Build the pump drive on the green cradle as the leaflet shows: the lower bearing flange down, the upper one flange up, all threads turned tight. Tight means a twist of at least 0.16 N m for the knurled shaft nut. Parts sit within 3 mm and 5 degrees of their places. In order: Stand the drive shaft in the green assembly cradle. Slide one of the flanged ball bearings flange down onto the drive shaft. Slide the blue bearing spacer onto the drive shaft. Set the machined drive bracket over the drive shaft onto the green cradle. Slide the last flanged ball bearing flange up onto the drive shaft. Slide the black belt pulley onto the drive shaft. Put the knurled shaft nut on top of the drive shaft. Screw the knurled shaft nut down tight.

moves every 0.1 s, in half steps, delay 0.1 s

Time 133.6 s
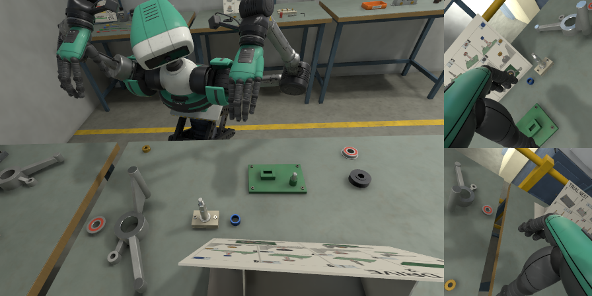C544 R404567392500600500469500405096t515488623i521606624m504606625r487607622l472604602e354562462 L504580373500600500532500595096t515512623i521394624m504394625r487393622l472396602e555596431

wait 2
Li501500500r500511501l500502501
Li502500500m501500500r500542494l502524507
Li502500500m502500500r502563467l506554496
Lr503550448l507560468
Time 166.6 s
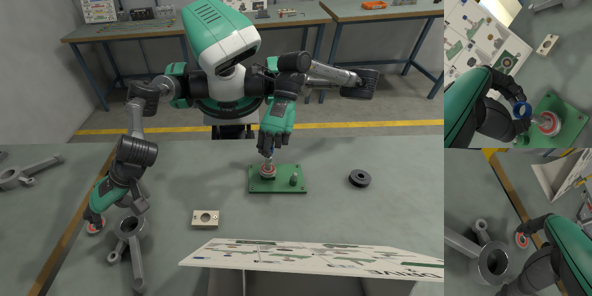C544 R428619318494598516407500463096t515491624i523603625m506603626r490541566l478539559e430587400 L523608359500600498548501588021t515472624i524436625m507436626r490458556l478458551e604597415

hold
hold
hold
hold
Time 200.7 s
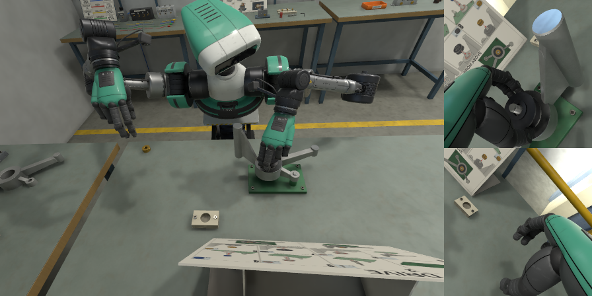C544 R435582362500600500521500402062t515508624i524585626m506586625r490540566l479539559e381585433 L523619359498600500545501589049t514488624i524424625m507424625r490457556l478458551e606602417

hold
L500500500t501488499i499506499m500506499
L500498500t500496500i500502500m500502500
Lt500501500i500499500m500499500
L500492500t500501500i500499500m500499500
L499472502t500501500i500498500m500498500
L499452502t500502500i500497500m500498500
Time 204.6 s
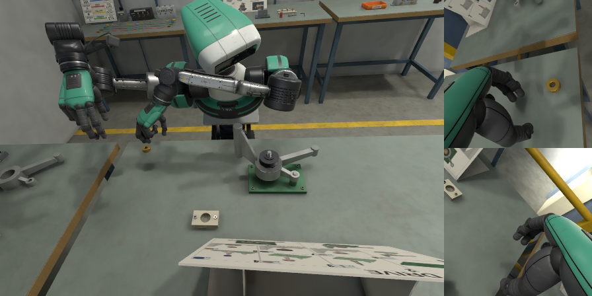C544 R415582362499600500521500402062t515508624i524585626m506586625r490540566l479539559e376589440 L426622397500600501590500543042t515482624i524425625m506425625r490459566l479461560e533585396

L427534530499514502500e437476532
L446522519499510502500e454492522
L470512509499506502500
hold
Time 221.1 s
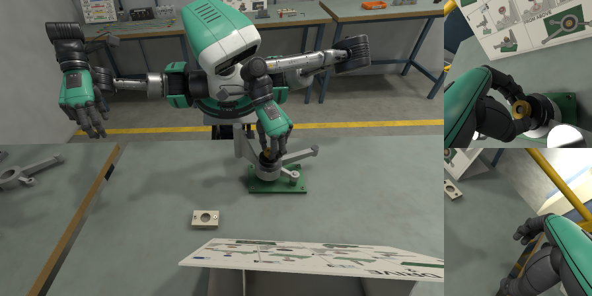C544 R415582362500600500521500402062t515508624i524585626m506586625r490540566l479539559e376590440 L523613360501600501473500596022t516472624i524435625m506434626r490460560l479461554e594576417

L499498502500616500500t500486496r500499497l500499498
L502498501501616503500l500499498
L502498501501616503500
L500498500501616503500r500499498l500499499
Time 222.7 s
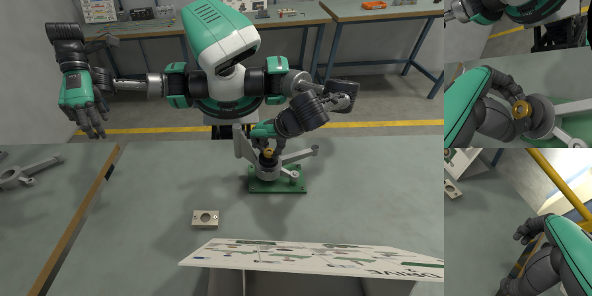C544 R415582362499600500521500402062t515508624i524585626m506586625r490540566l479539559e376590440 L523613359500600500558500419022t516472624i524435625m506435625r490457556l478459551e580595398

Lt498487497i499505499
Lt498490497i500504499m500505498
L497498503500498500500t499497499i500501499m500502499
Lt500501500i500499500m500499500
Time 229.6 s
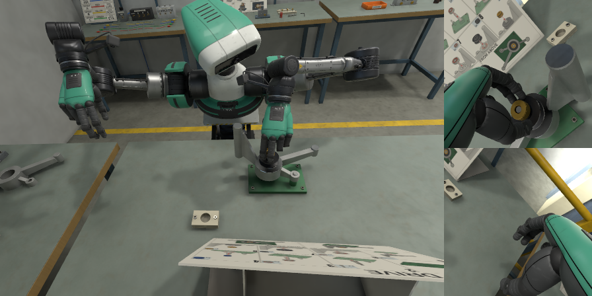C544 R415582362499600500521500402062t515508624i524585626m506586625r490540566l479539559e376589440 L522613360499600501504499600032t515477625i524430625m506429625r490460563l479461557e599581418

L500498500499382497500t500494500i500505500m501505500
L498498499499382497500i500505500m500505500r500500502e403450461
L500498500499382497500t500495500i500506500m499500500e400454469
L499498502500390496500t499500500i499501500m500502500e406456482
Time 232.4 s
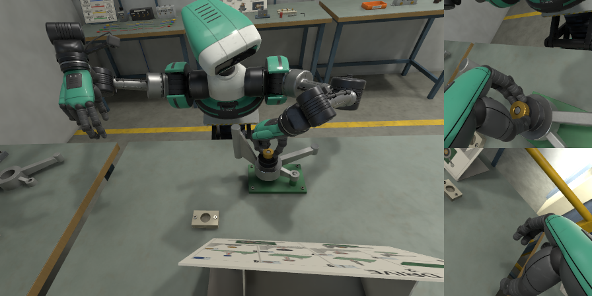C544 R415582362499600500521500402062t515508624i524585626m506586625r490540566l479539559e376590440 L523613360500600500562500422021t516471624i523437625m506433625r490457556l478458551e581596398

hold
hold
L494498499t497490497i500503499m500504499
L492498499500498500500t499497499i500501500m500501500
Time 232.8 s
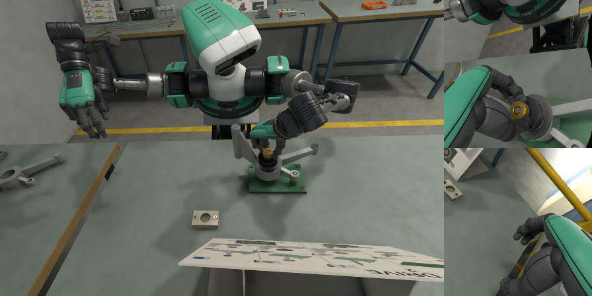C544 R415582362499600500521500402062t515508624i524585626m506586625r490540566l479539559e376590440 L523613360501600500558500419021t516471624i524437625m506433625r490457556l478458551e580596397

Lt500501500i500499500m500499500
L494498499499490502500m500499500
L496498500497452501500t499501500i500498500m500498500e541496522
L497500501498412499500t499501500i500498500m500497500
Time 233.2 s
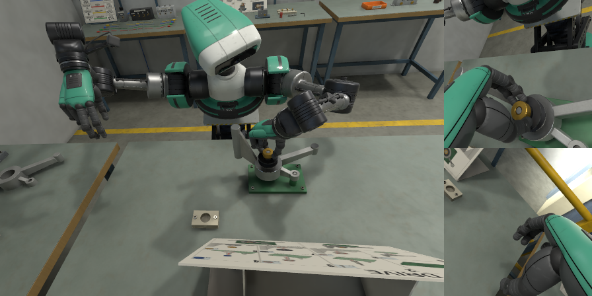C544 R415582362500600500521500402062t515508624i524585626m506586625r490540566l479539559e376589440 L522613360500600500563500423026t517474625i524435625m506432625r490457556l478458551e583595399

L501498503500390500500t499502500i499496500m500496500e590502560
L502498501499384502500m500499500
L502498501497382501500t500500499i500498500e576494571
L499498502497384501500
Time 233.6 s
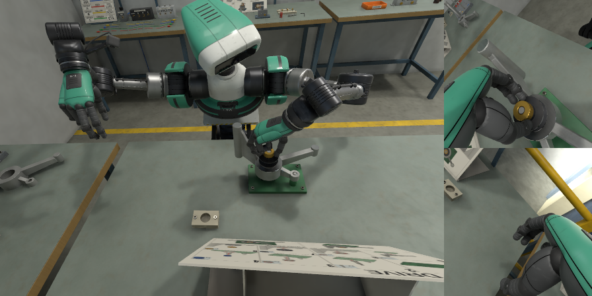C544 R415582362500600500521500402062t515508624i524585626m506586625r490540566l479539559e376589440 L522613360502600501599499489032t516477625i523431625m506429625r490457556l478458551e600595411

L499498502497384503500
L499498502497384503500i500501500e530478547
L499498502497384501500
L499498502497384501500i500499500r500501502l500501501
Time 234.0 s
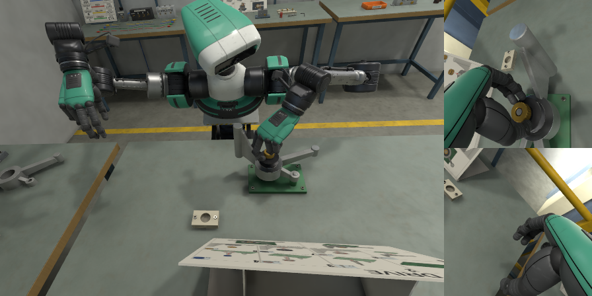C544 R415582362500600500521500402062t515508624i524585626m506586625r490540566l479539559e376589440 L522613360501600501576499565031t516477624i524432625m506430625r490457556l478458551e606591421

L498498499498384499500i500498500r500503503l501502505e474452495
L499498497498382499500r500502506l500501503
L501498498498382499500r500501504l501502505e436436471
L500498500499384497500t499499500i500503500m500503500r500500507l501501505
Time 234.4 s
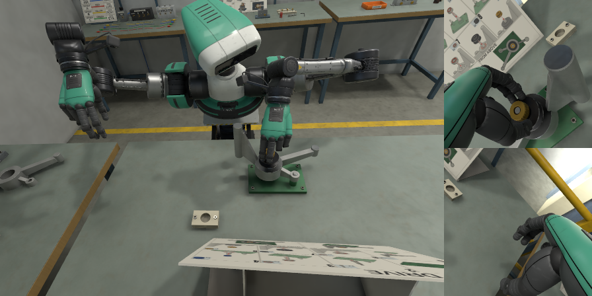C544 R415582362500600500521500402062t515508624i524585626m506586625r490540566l479539559e376590440 L522614360500600501504499600032t516477624i524430625m506430625r490460560l478459555e599581418

L500496500499384497500t499496500i500505500m500505500e409438464
L500500500499382497500i500505500m500501500
L500498500499382497500i500505500m500499500l500500501e402462465
L499500502500390496500t500497501i500505500e407466474
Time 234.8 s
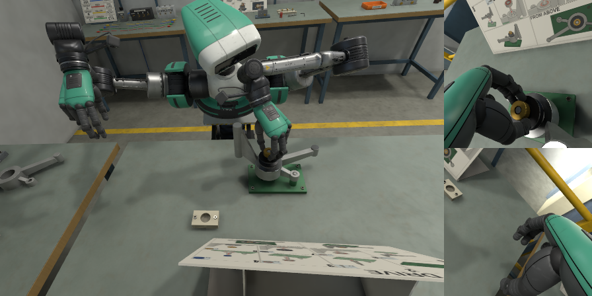C544 R415582362499600500521500402062t515508624i524585626m506586625r490540566l479539559e376589440 L522614360499600500429499570026t515473624i524435626m506431626r490460566l479461559e581571411

L499498502500430496500i500500499
L501498503501474498500t500496500i500499499
Lt500495500
L501498503500510500500t500497500e505494509
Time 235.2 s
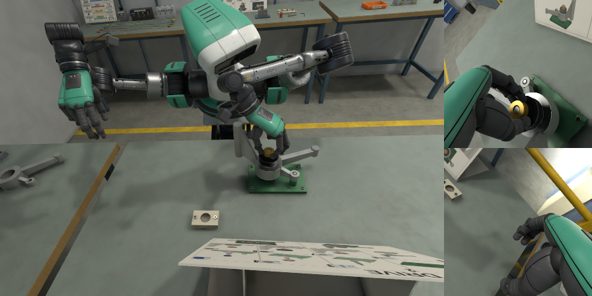C544 R415582362500600500521500402062t515508624i524585626m506586625r490540566l479539559e376589440 L522614360500600500407500536024t515471625i524435625m506430626r490460566l479461560e573568409

L499498502500546500500t500496499i499502500m500503499r500500499l500500499e532498518
L499500502500586500500t501492497i499505499m500506498r500500497l500500498
L502498501500610500500t500488496i499507499m500508498l501500497
L502498501500616500500t500487495i499507498r500500497
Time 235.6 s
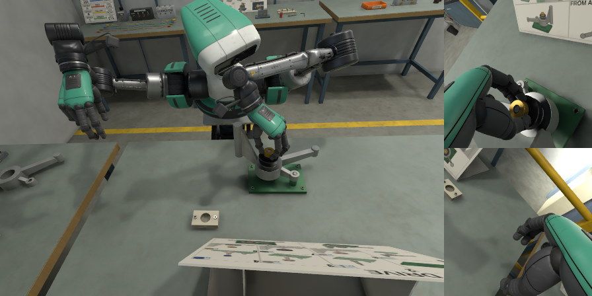C544 R414582362500600500521500402062t515508624i524585626m506586625r490540566l479539559e376589440 L522614360500600500428500570021t516469624i524435625m506431625r490460564l479461558e584571413

L502498501500618500500t499487496m500507498r500500497l501500497
L502498501500618500500r500500497
L502498501500618500500r500500497l500500498
L502498501500618500500t499486496r500500497l500500498
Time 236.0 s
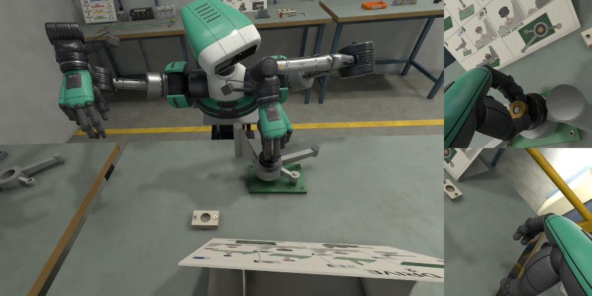C544 R415582362500600500521500402062t515508624i524585626m506586625r490540566l479539559e376589440 L522614360501600501503499600020t516469624i524437625m506432625r490460561l479461555e601583419

L503498499499618502500
L502498496501618503500t498486496r500499498l500499498
L500498496501616503500e500530485
L500498496501616503500
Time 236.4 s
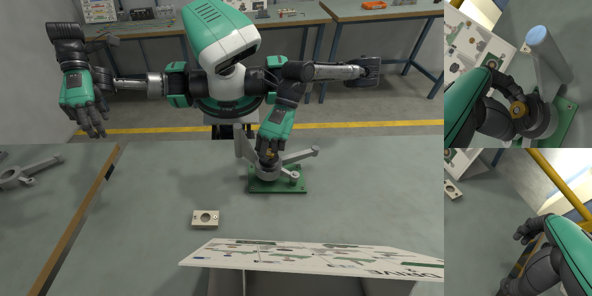C544 R415582363499600500521500402062t515508624i524585626m506586625r490540566l479539559e376589440 L522614361502600501576498565020t516470624i524437625m506432625r491460558l479460553e606593419

L500498496499618502500i499504499r499499499l500499499
L499498497501618503500
L497498497501618503500e434504435
L496500498502618501500r500499499l500499499
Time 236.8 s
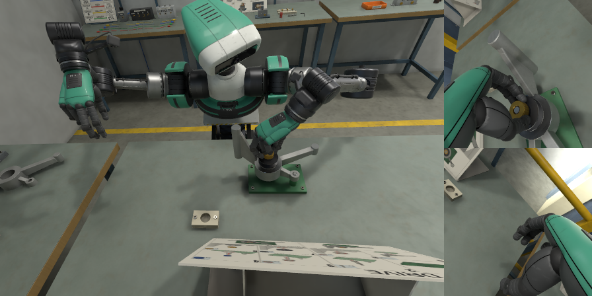C544 R415582362499600500521500402062t515508624i524585626m506586625r490540566l479539559e376589440 L523613360501600500599499489020t516470624i523437625m506432625r490459557l478459552e597596408

L496500498502620501500e409490438
L494500499502612501500
L492498499502572501500
L493498501502530501500
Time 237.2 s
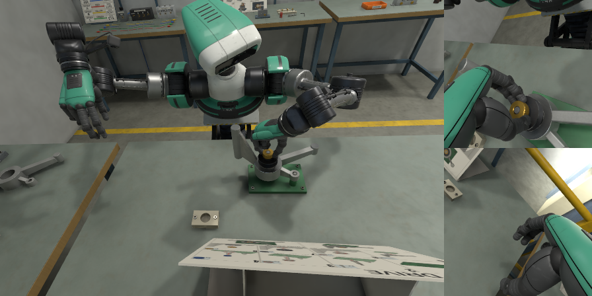C544 R415582362499600500521500402062t515508624i524585626m506586625r490540566l479539559e376590440 L523613360500600499563499422020t517470624i523437625m506433625r490458556l478458551e581595398

Lt495485495i500504499m500504498r500499499
hold
hold
L491498501500500500500t496489497i499503499m500504499
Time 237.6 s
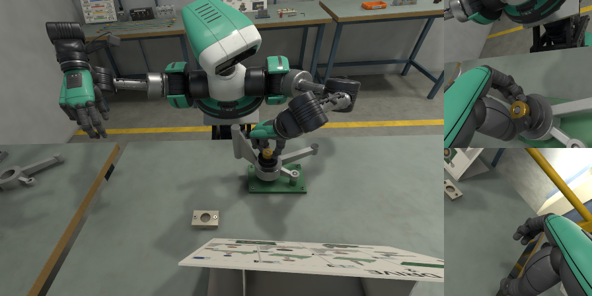C544 R415582362499600500521500402062t515508624i524585626m506586625r490540566l479539559e376590440 L523613360500600500558500419020t516470624i524437625m507432625r490457556l478458551e581595398

L490498502500498500500t499496499i500501500m500501500
Lt500501500i500499500m500499500
L491498501500490500500i500498500m500498500
L494500499500452500500t499501500i500498500m500497500e537498520
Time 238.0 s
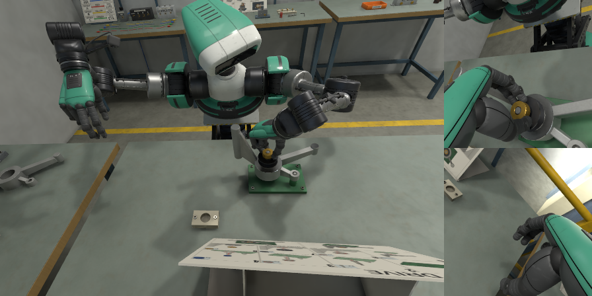C544 R415582362499600500521500402062t515508624i524585626m506586625r490540566l479539559e376590440 L522613360500600500559500420024t518473625i524436625m507432625r490457555l478458551e581595398

L497500501500412500500i500497500m500497500
L501498503499390502500t498501499i500496500m500497500e590498560
L501498503497384501500m500499500
L499498502497384501500m500501500
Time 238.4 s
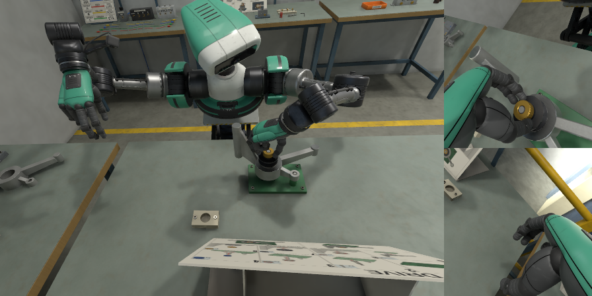C544 R415582362500600500521500402062t515508624i524585626m506586625r490540566l479539559e376589440 L522613360501600500595499468031t516476625i524432625m507428625r490457555l478458551e596594408

L499498502498384504500e564494569
L499498502498384504500
L499498502497384501500t501498500
L497498501497384501500t501498500e510466533
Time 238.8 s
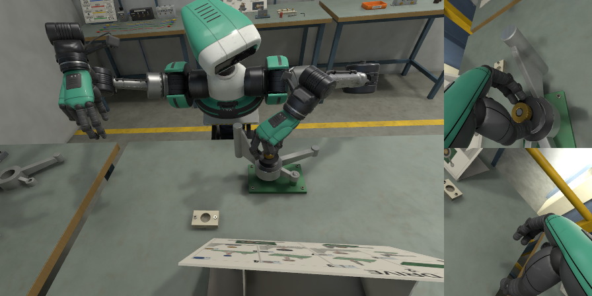C544 R415582362500600500521500402062t515508624i524585626m506586625r490540566l479539559e376589440 L522614360501600501588499548032t516477624i524431625m507430625r490457555l478458551e606592420

L498498499497382501500t501500500r500501502l500501501
L500498500498382499500t499501500i500499500r500502504l500502504
L500498500498384499500t498498500i499501500m500503500r500502510l501503509
L500498500498384499500t498496500i499504500m500505500
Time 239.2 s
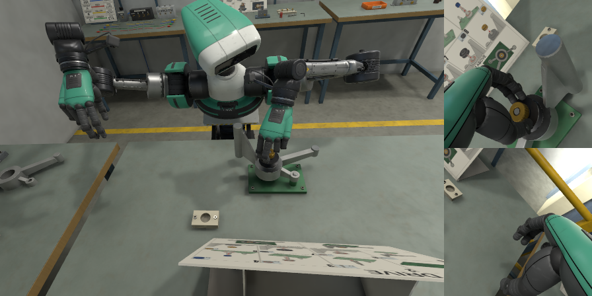C544 R415582362500600500521500402062t515508624i524585626m506586625r490540566l479539559e376590440 L522614360500600501524499597031t516476624i524431625m507430625r490459559l478460553e602583420

L498498499499382497500t499496500m500502500
L500500500499382497500t500496500i500504500m500499499r500500502
L500498500499390497500t500496500i500503500m500498500
L500498500499430497500t500496500i500504500
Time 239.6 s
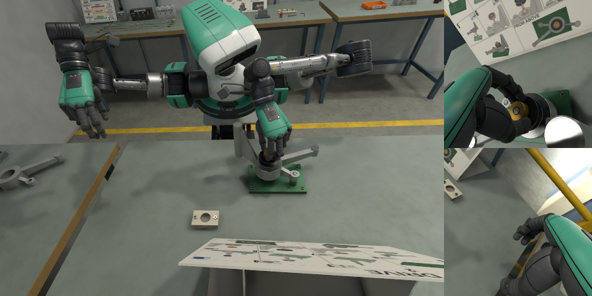C544 R415582362499600500521500402062t515508624i524585626m506586625r490540566l479539559e376590440 L522614360499600500446499584025t515472624i523435625m507430625r490459566l479461560e586573412

Lt500496500i500499500
L501498503501498498500t501497499i500501500m499503499r500500499l500500499
L501500503501510498500t501493498i499503499m499505498r500500497l500500498
L502500501501546498500t501492497i499505498m499506498l501500497
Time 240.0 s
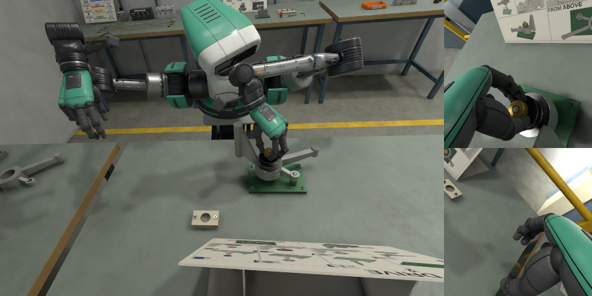C544 R415582362499600500521500402062t515508624i524585626m506586625r490540566l479539559e376590440 L522614360500600500430500571022t515469624i524436625m506429625r490460566l479461559e583573411

L502500501500586500500t501492498i499505499r500500497e570530530
L504498502502608501500t499491498m500506499r500500497l501499497
L501498503500616500500t499490498i499506499r500500497
L502500501500618500500t498488496m501506498r500500497l500500498e570560534
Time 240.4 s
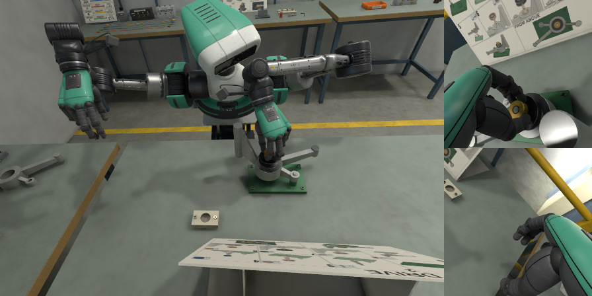C544 R415582362500600500521500402062t515508624i524585626m506586625r490540566l479539559e376589440 L521614360501600501482499598020t517469624i523437625m506431625r490460562l479461556e598581417

L502500501500618500500i499506498m500506498r500500497l500500498
L503498499499618502500t498487496m500506498l500500498
L502498496501618503500r500499497l500499498
L500498496501618503500l500499498e500530485
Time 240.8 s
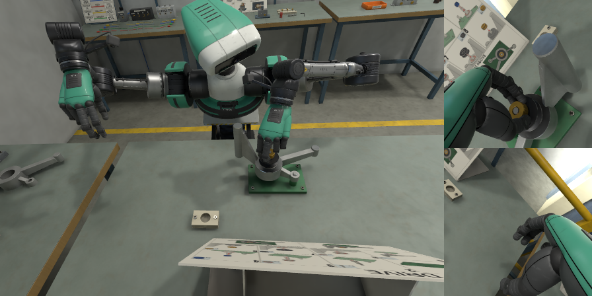C544 R415582363500600500521500402062t515508624i524585626m506586625r490540566l479539559e376589440 L522614361502600500561499579020t516470624i523438625m506432625r491460558l479460553e606592420

L500498496501618503500
L499498497501618503500i500504499r499499499l500499499
L497500497501618503500
L497500497501618503500e434506435
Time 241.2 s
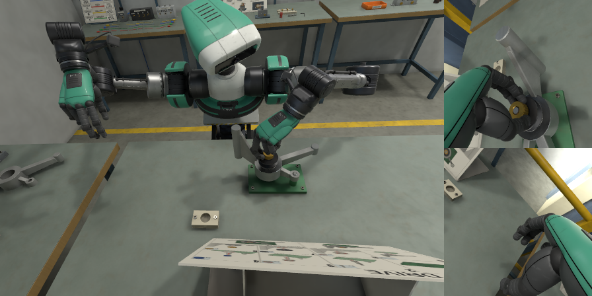C544 R415582362499600500521500402062t515508624i524585626m506586625r490540566l479539559e376589440 L522613360502600500600498509020t516470624i523438625m506432625r490458556l478459551e600596411

L496500498501618503500
L494500499502618501500
L494500499502612501500t497490497i499503499m500503499r500499500e407496443
L492500499502572501500t499496499i500501500m500501500
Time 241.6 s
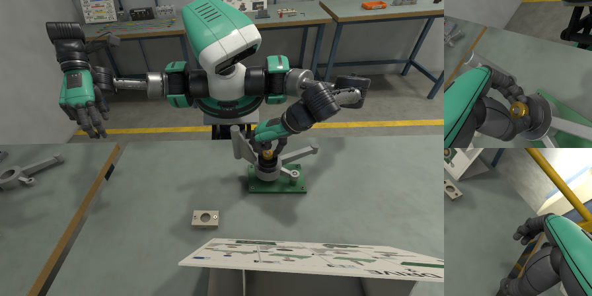C544 R415582362499600500521500402062t515508624i524585626m506586625r490540566l479539559e376589440 L523614360500600500575499434020t517470624i524438625m506433625r490458556l478459551e584596399

Lt499500500i500499500m500499500r500501500
Lt498500500i500498500m500498500r500501500
L495500502501492498500t497501500i500498500m500497500
L496502500501456498500i500498500m500496500
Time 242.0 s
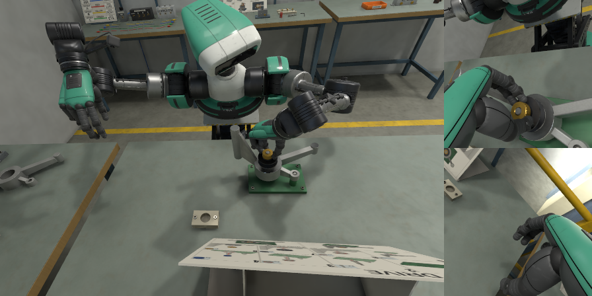C544 R415582362499600500521500402062t515508624i524585626m506586625r490540566l479539559e376590440 L522613360500600500559500419025t519473625i524436625m506432625r490459556l478459551e581596398

L497500501498418499500t497502499i500496500m500496500e570500540
L499500502497398501500t497501499m500498500
L501496503499394502500i500498500m500501500
L499498502499394502500e572498561
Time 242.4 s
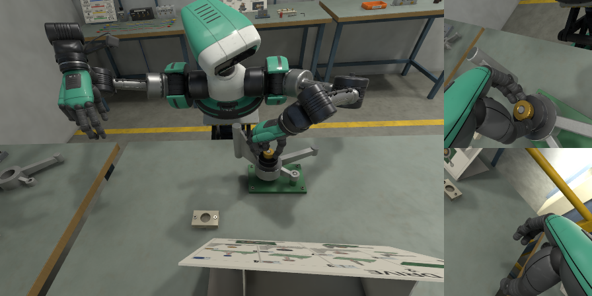C544 R415582362500600500521500402062t515508624i524585626m506586625r490540566l479539559e376590440 L522614360501600500593499464032t515477624i524432625m506428625r490459556l478459551e595596407

L499498502499394502500t500498499
L499498502497394501500t501498499
L499498502497392501500t501497499e537484551
L499498502497392501500t502497500
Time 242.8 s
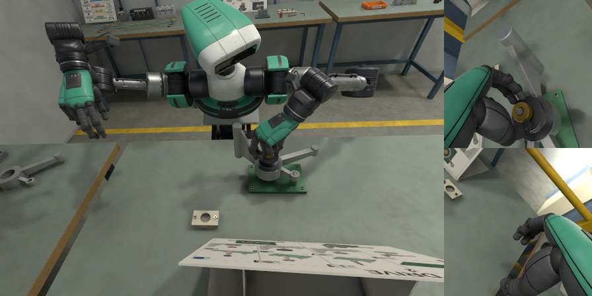C544 R415582362500600500521500402062t515508624i524585626m506586625r490540566l479539559e376589440 L522614360501600501593498538031t515477624i524432625m506429625r490459556l478459551e605594418

L497498501497394501500e507468525
L498498499497394501500
L500498500498392499500t500500501
L500500500498392499500t500501500i500499500r500500501l500500501e456446481
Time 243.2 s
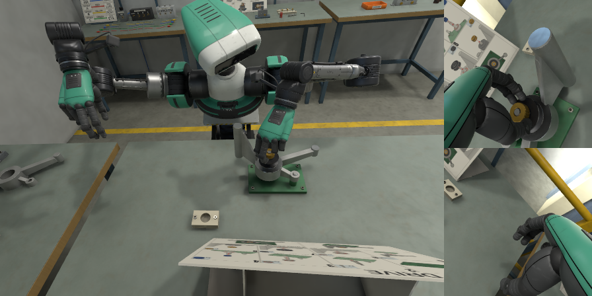C544 R415582362500600500521500402062t515508624i524585626m506586625r490540566l479539559e376589440 L522614360500600501541499591029t516475624i524432625m506429625r490459556l478459551e604587420

L498498499498392499500t499502500i500498500r500501504l500500503
L500498500499392497500l500501503e428438470
L500498500499392497500t499498500i500502500m500502500r500501508l501502507
L500498500499392497500t499496500i500504500m500505500l501502506e412450467
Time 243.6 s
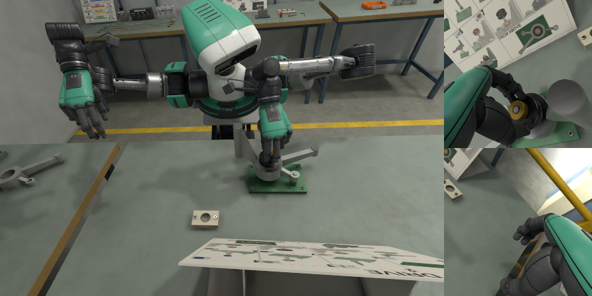C544 R415582362499600500521500402062t515508624i524585626m506586625r490540566l479539559e376589440 L522614360499600501467499594032t515476624i524431625m506429625r490460560l478459554e591576414

L500498500499394497500t500496500i500504500m501500500
L499498502502394496500t500496500i500504500m500499500e408462476
L499500502501400498500t500497500i500505500e411460488
L499498502501436498500t500497500i499500500
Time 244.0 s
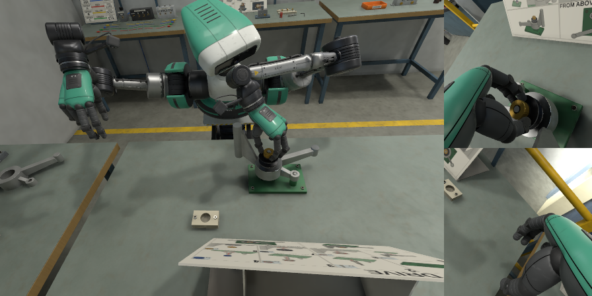C544 R415582362499600500521500402062t515508624i524585626m506586625r490540566l479539559e376590440 L522614360500600500411500546025t515472624i524434626m506429626r490460566l479461560e573568410

L501498503501476498500t500497501
Lt500497501
L501498503500508500500t500496500
L499498502500540500500t500496498i500503499m500503499e529498514
